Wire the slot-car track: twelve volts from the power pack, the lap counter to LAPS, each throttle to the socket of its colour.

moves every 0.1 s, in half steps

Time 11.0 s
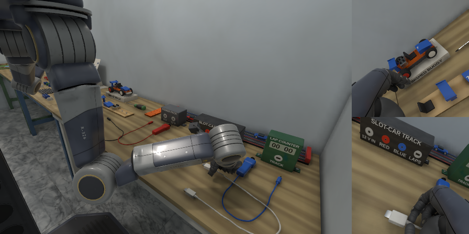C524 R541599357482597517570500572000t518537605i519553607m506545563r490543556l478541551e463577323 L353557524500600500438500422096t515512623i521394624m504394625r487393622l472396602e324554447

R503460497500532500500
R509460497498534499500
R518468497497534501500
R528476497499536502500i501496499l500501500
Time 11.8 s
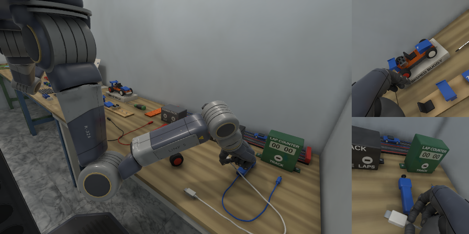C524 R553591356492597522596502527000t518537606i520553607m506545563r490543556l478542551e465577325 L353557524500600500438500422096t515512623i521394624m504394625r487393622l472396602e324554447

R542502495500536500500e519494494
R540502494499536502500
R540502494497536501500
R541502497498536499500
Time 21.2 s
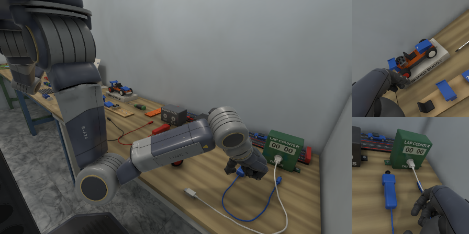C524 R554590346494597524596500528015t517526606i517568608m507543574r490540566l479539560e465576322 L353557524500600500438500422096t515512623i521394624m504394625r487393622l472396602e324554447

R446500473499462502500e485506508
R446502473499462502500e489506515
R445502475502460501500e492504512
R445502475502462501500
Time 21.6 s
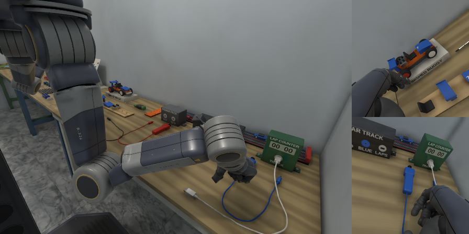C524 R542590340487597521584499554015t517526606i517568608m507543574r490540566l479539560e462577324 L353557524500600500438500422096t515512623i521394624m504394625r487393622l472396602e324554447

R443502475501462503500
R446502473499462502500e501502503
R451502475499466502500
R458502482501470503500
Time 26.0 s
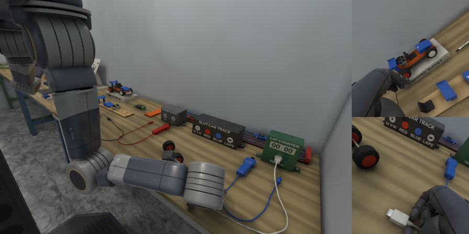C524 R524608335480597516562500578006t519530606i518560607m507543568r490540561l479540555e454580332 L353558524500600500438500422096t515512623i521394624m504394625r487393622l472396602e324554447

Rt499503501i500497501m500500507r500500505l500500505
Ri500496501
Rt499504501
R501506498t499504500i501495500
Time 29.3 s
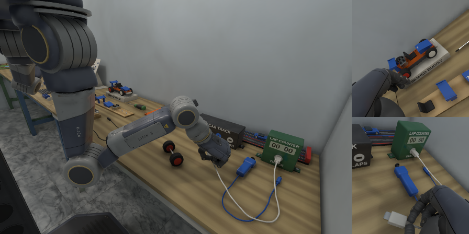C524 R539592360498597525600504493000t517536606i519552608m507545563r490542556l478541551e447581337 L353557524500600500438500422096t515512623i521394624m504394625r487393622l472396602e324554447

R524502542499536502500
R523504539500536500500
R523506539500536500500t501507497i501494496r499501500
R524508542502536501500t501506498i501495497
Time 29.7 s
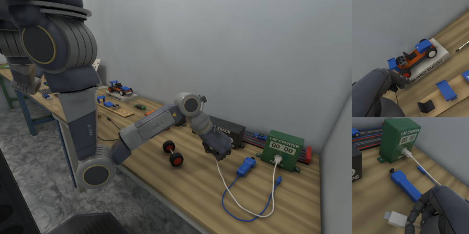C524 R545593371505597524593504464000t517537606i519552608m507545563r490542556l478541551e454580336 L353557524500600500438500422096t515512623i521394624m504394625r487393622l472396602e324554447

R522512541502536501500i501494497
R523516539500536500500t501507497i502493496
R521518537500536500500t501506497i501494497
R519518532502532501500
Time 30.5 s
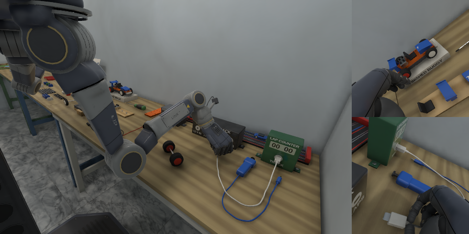C524 R552600384513597521572505431000t517537606i520552608m507545563r490543556l478542551e472576340 L353558524500600500438500422096t515512623i521394624m504394625r487393622l472396602e324554447

R503500499502502501500e506498500
hold
hold
R509498509499504502500
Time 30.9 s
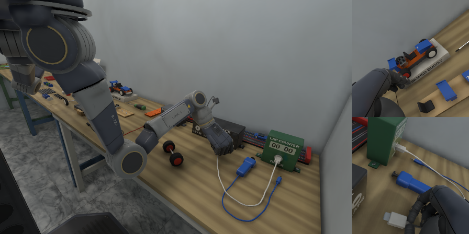C524 R553600384513597521572506431000t517537606i520552608m507545563r490543556l478542551e473576340 L353557524500600500438500422096t515512623i521394624m504394625r487393622l472396602e324554447

R521496524499506504500
R530494531498508506500
R529496533498510506500
R523496527499508504500
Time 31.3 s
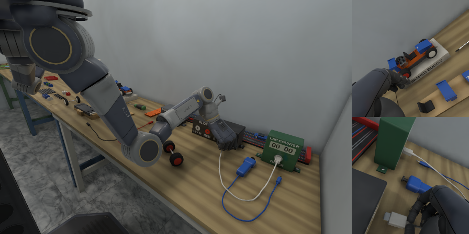C524 R559599391510598519567507426000t517537606i520552608m507545563r490543556l478542551e482571346 L353558524500600500438500422096t515512623i521394624m504394625r487393622l472396602e324554447

R515496518
R509498509500500500500
R506498506500498500500
R504498506500492500500
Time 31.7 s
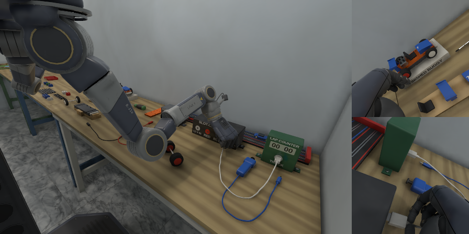C524 R560599393510598518566507426000t517537606i520552608m507545563r490543556l478542551e486569348 L353557524500600500438500422096t515512623i521394624m504394625r487393622l472396602e324554447

R506498506501488498500i500494496
R505500504501490498500t502507497i501493496
Rt502509496i501492495
Rt502510495i502491494
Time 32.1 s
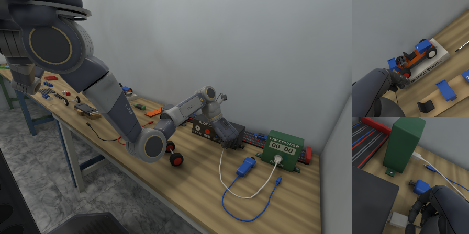C524 R561599394509598519571507430000t516537606i519552608m507545563r490543556l478542551e486569348 L353557524500600500438500422096t515512623i521394624m504394625r487393622l472396602e324554447

Rt502510494i501490493
Rt503511494i503489493
R501498504i502489493
R503498505
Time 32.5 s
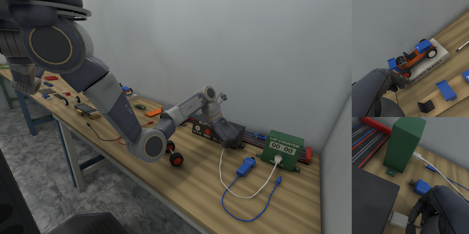C524 R561599394509598519571507430000t516538606i519552608m507545563r490543556l478542551e486569348 L353557524500600500438500422096t515512623i521394624m504394625r487393622l472396602e324554447

R504498506500500500500
R504498508500504500500
R503498509500506500500
R504496512501506498500
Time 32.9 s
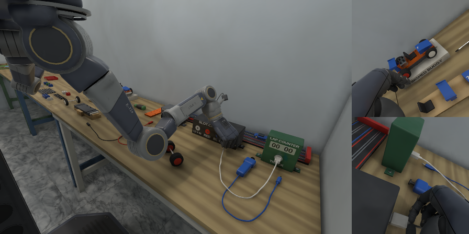C524 R561599394509598518568507427000t516538606i520552608m507545563r490543556l478542551e486568349 L353557524500600500438500422096t515512623i521394624m504394625r487393622l472396602e324554447

R506496513503506499500
R508496513501506498500
R509496516501506498500
R509494518501504498500
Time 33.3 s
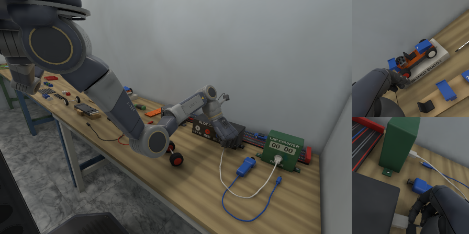C524 R562599394510598517564507423000t515538606i520552608m507545563r490543556l478542551e488567350 L353557524500600500438500422096t515512623i521394624m504394625r487393622l472396602e324554447

R509494518
hold
R509494516
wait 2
R509494516501500498500
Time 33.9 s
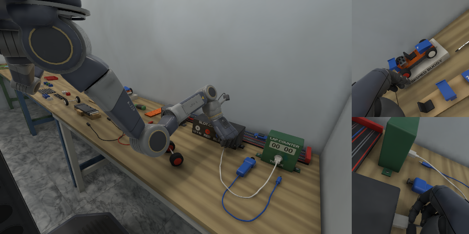C524 R562599395510598517563507422000t515538606i520552608m507545563r490543556l478542551e488567351 L353557524500600500438500422096t515512623i521394624m504394625r487393622l472396602e324554447

R511494518501502498500
R510494520503504499500
R509494518501504498500
hold
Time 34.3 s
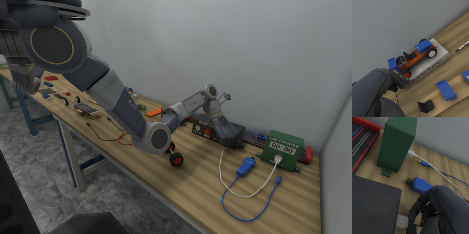C524 R562599396511598516559507420000t515538606i520553608m507545563r490543556l478542551e489566352 L353557524500600500438500422096t515512623i521394624m504394625r487393622l472396602e324554447

hold
R506496508503494499500
R501498503503490499500
R499500497501490498500
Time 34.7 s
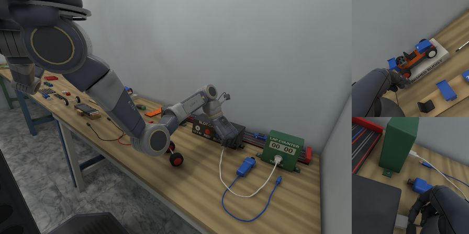C524 R562599395511598518562507422000t515538606i520552608m507545563r490543556l478542551e488567351 L353557524500600500438500421096t515512623i521394624m504394625r487393622l472396602e324554447

R496502494498492499500
R496502494500494500500
hold
hold
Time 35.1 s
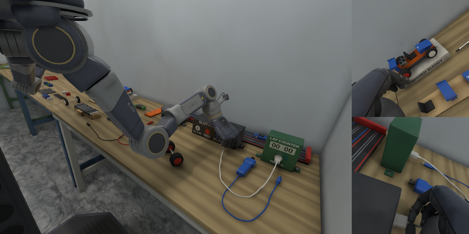C524 R562599395511598518565507424000t516538606i520552608m507545563r490543556l478542551e487568350 L353557524500600500438500421096t515512623i521394624m504394625r487393622l472396602e324554447

hold
R498500499
R500498500t502507496i500493496m500500502r500499502l500500501
Rt501500499i499502499m499499507r500497506l501497503
Rt502495500i499509500m499498508r500498507l501498505
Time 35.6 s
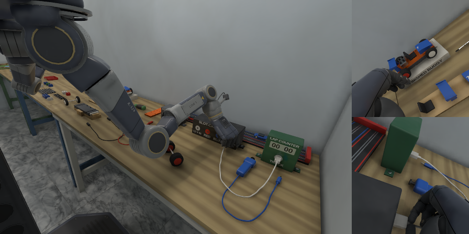C524 R562599395510598518565507424000t516537606i519552608m507544565r490542558l478541552e487568350 L353557524500600500438500422096t515512623i521394624m504394625r487393622l472396602e324554447

Rt502494500i499510500m499500508
Rt502494501i499509501m500500505r500500502l500500503
Rt501495500i499504500r500500502
Rt501497500i500501500r500500502l500500502
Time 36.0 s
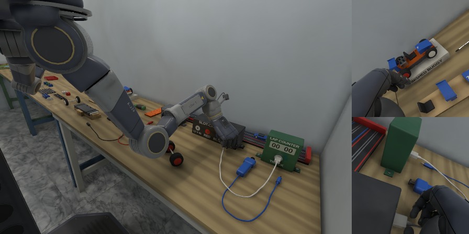C524 R562599395511598518565507424007t517531606i518563608m506543573r490541563l478539557e487568350 L353557524500600500438500422096t515512623i521394624m504394625r487393622l472396602e324554447

R501496498t500493500i499504500m500500501r500500502
R497482495t500492501r500500502l501500502
R497466491t500495500
R505456472499498497500t499500500r500499501e511494487
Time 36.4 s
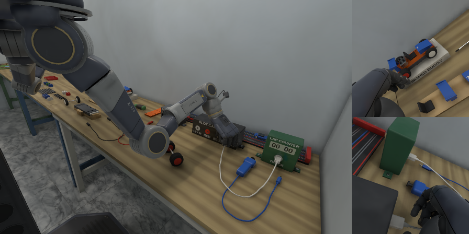C524 R561595394511598518565507424016t518524607i517567608m506543574r490541565l479539559e487568350 L353558524500600500438500422096t515512623i521394624m504394625r487393622l472396602e324554447

R516454451t500502500i500501500
R535472427499496497500t500502500
R550492413499494496500
R559504406500494494500
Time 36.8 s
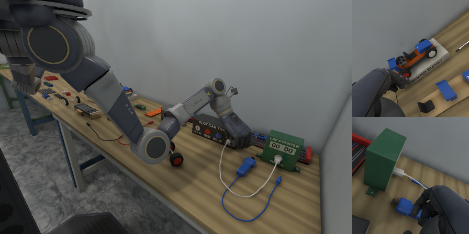C524 R568589380513598518568505426015t517526606i517568608m506543574r490540566l479539559e488568343 L353557524500600500438500422096t515512623i521394624m504394625r487393622l472396602e324554447

R559506406500494494500
R558506408500494494500e504498461
R558504410500496494500e508494463
R553502417499496496500
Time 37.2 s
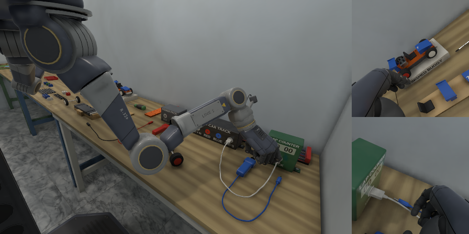C524 R582591361516597518571502429015t517526606i517568608m506543574r490540566l479539559e489568335 L353557524500600500438500422096t515512623i521394624m504394625r487393622l472396602e324554447

R544502426499496496500
R533502446
R521500463501498496500
R511500480
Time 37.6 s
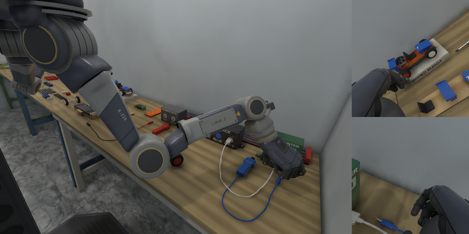C524 R589591348518597519573500431015t517526606i517568608m506543574r490540566l479539559e490566331 L353557524500600500438500422096t515512623i521394624m504394625r487393622l472396602e324554447

hold
hold
hold
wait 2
R497498501
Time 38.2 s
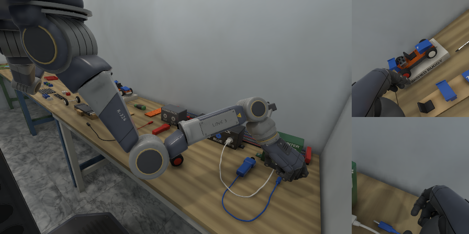C524 R590591348518597519573500431015t517526606i517568608m506543574r490540566l479539559e490566331 L353557524500600500438500422096t515512623i521394624m504394625r487393622l472396602e324554447

hold
R498500499
hold
hold
R505512504t500503500i500497500
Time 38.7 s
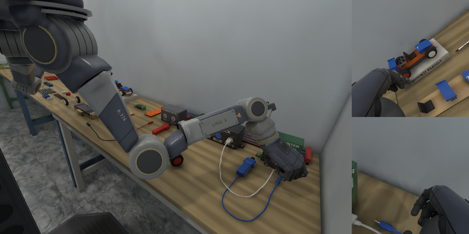C524 R590591348518597519573500431015t517526606i517568608m506543574r490540566l479539559e490566331 L353557524500600500438500422096t515512623i521394624m504394625r487393622l472396602e324554447

R513528511t500505499i501495498m500500499r500500499
R520544515t500502500i500498500m500501500r500501500
R523552518t500505498i501495498m500500499r500500499l500500499
R517550512t500499501i500501501m500500501r500500501l500500501
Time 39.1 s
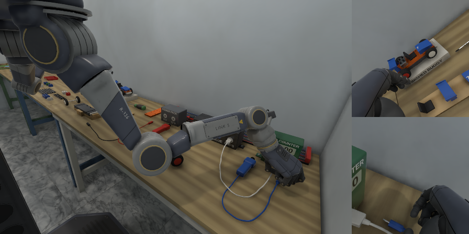C524 R594600351518597519573500431009t517530606i518564607m506544574r490540566l479539559e492565334 L353557524500600500438500422096t515512623i521394624m504394625r487393622l472396602e324554447

R509542505500502500500t500502499i500496499m500500499r500500499l500500499
R499532502t500498501i499502501m500500501r500500501l500500501
R495520503t500498500
Rt500497501
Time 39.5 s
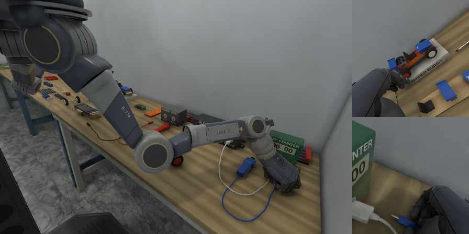C524 R595607353518597519572500431009t518530606i518564608m506543574r490540566l478539560e492565335 L353557524500600500438500422096t515512623i521394624m504394625r487393622l472396602e324554447

R498502499i500501500
Rt499503501i500496500
hold
Rt499504500i500495500
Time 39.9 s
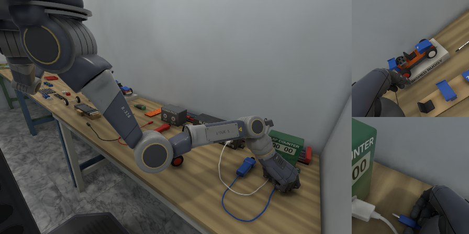C524 R595608353518597519572500431007t518531606i518562608m506543575r490540566l478539560e492565335 L353557524500600500438500422096t515512623i521394624m504394625r487393622l472396602e324554447

Rt499503500i500495500
R499502497t499503500i500495500
Ri500495500
Rt500503498i501495498m500500499r500500499l501500499
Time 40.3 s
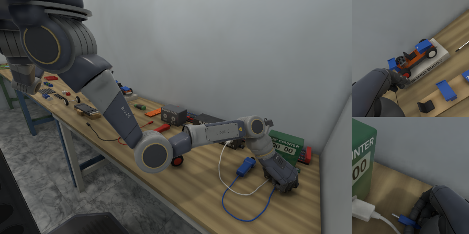C524 R595607353518597519572500431002t518534607i518558608m506543575r490540566l478539560e492565335 L353557524500600500438500422096t515512623i521394624m504394625r487393622l472396602e324554447

Rt501514492i503485491m500500497r500500497l501500498
Rt503524484i505478483l501500497
Rt503526483i505476481m500500497r500500497
Rm500500497r500500497l501500497
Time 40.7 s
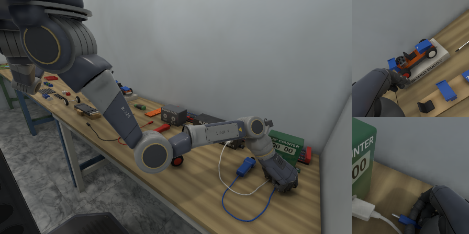C524 R594608353518597519572500431000t518536605i519556607m506543571r490540564l479539557e491565335 L353557524500600500438500422096t515512623i521394624m504394625r487393622l472396602e324554447

Rt502522487i504479486m500500497r500500497
Rt503520488i504480487m500500497r500500497l500500498
Rt502518489i503482488m500500497r500500497l500500498
Rt503521487i504479486m500500497l500500498
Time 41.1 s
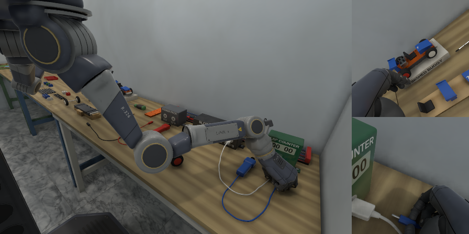C524 R594608353518597519572500431000t518536606i519556608m506543568r490540560l479539554e491565335 L353557524500600500438500422096t515512623i521394624m504394625r487393622l472396602e324554447

R499498497t503525483i505476482m500500497r500501497l500501498
R499488497t504526482i506475481m500500497l500501498
R501474498t504524484i505476482e506494494
R500458500t503521487i504479486m500501498r500501498l500501498e509492492
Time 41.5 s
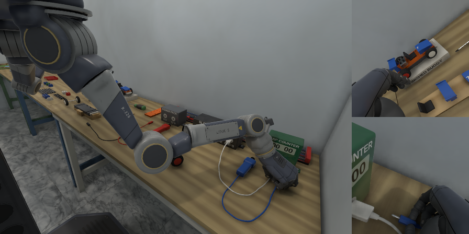C524 R594605352518597519572500431000t517536606i519556608m506543564r490541557l479540552e492565334 L353557524500600500438500422096t515512623i521394624m504394625r487393622l472396602e324554447

R496444501499498497500t503517490i504483489m500501497r500501498l500501498
R482434504t502513493i503487492m500501498
R463430509498498499500m500501499r499501499l500501499
R435446516498498499500t502514492i503485491r499502500l500501500
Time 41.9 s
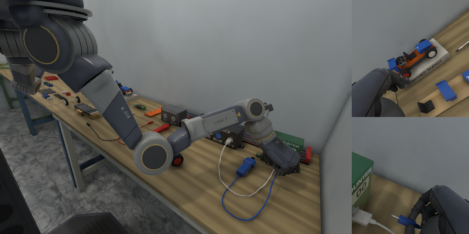C524 R591592354519597518573499432000t517536606i518556608m506545562r490542555l478541550e491565333 L353557524500600500438500422096t515512623i521394624m504394625r487393622l472396602e324554447

R414468524497498497500t502517490i504483488
R402482528t503520488i505481486m500500501
R401486532499498497500t503522486i505478484e441532501
R406494542499498497500t504524484i506477482
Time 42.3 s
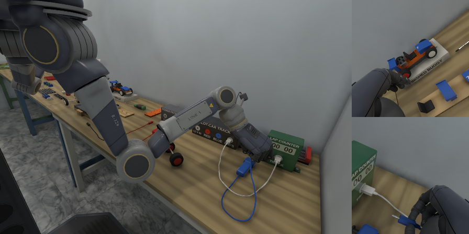C524 R571586360521596516574495433000t517536606i519556608m506545562r490543556l478542550e479573334 L353557524500600500438500422096t515512623i521394624m504394625r487393622l472396602e324554447

R413504551498498499500t504526482i506475480
R423516565496498499500
R435526575496498499500
R446532579498498499500t505524483i506476481
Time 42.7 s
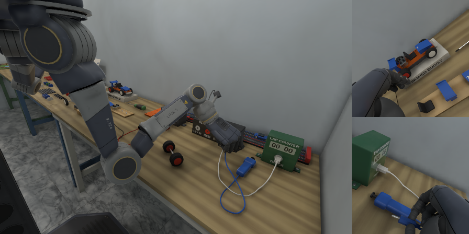C524 R554589374523596514574493434000t517536606i519556608m506545562r490543556l478542550e469577337 L353557524500600500438500422096t515512623i521394624m504394625r487393622l472396602e324554447

R454536573498498499500t504521487i505479485m500501499r500501499
R459538564499498497500t503517491i504483489m500501498r500501498l500501499e497500509
R464536558t502512493i503487492
R473528544500498500500t502513493m500499500r500500499
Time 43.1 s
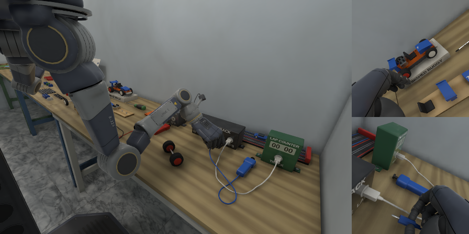C524 R546596387524596513575491434000t517536606i518556608m506546561r490544555l478543550e468577340 L353558524500600500438500422096t515512623i521394624m504394625r487393622l472396602e324554447

R482520528r500500501l501499501
R492510512
hold
hold
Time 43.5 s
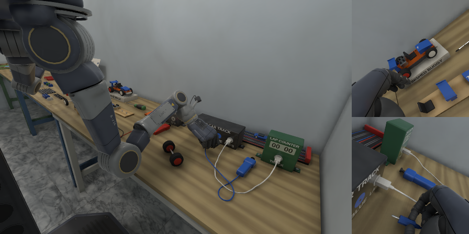C524 R543600393524596513575491435000t517535606i518556608m506545561r490544555l478542550e468577341 L353558524500600500438500422096t515512623i521394624m504394625r487393622l472396602e324554447

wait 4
R501498496
hold
hold
R501500498
hold
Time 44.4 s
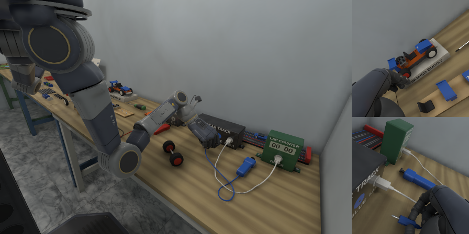C524 R543600393523596514575491435000t517535606i518556608m506545561r490544555l478542550e468577341 L353558524500600500438500422096t515512623i521394624m504394625r487393622l472396602e324554447

R506500506500502500500
R515498518
R522498528499502502500
R527498534499504502500
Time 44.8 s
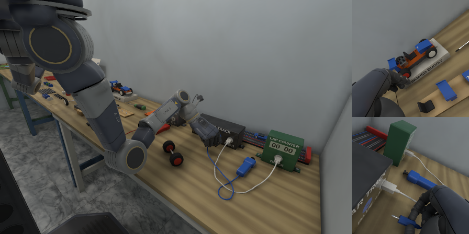C524 R546600396523596513575491434000t517535606i518556608m506545561r490544555l478542550e473575344 L353557524500600500438500422096t515512623i521394624m504394625r487393622l472396602e324554447

R525496534497504501500
R521496526
R515498518
R511500512502500501500
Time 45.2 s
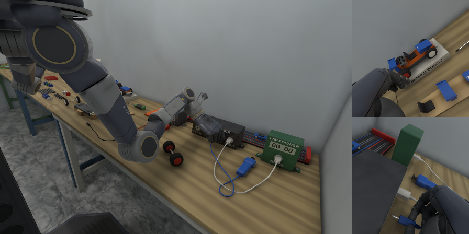C524 R551599403523597511573490433000t517535606i518556608m506545561r490544555l478542550e480572349 L353558524500600500438500422096t515512623i521394624m504394625r487393622l472396602e324554447

R508500509
R506498506
R506498506500504500500
R506498506500508500500
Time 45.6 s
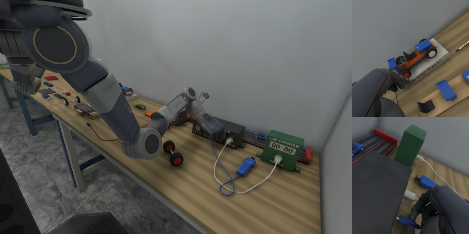C524 R552599404522597511573491432000t517535606i518556608m506545561r490544555l478542550e482571351 L353557524500600500438500422096t515512623i521394624m504394625r487393622l472396602e324554447

R506498506500510500500t502515493i503485491m500500501
R504498506500510500500t503517490i504483488
R504500506500510500500t504520488i504481486
R506498508503510499500t505522486i505479484
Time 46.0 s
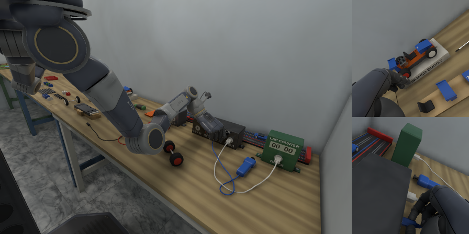C524 R553599406523597509567491426000t516536606i519556608m506545562r490544555l478542550e484569354 L353557524500600500438500422096t515512623i521394624m504394625r487393622l472396602e324554447

R506498508503510499500t506524484i506477482
R508498509500510500500t507526482i506475480
R509498511500508500500
R509496511500508500500
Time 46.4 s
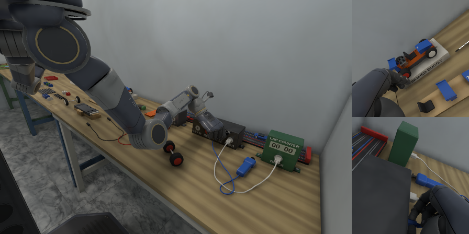C524 R554599407524597508562491422000t515536605i519555608m506545562r490544555l478542550e486567357 L353557524500600500438500422096t515512623i521394624m504394625r487393622l472396602e324554447

R509496511500510500500
R510496514501508498500
R510496514503504499500
hold
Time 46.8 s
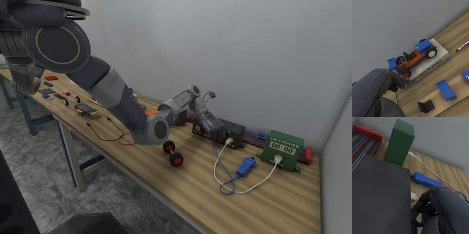C524 R554599407524597506556491418000t513537605i519556608m506545562r490544555l478542550e487565360 L353557524500600500438500422096t515512623i521394624m504394625r487393622l472396602e324554447

R509496511
hold
hold
R504498506501488498500
R502498501501478498500
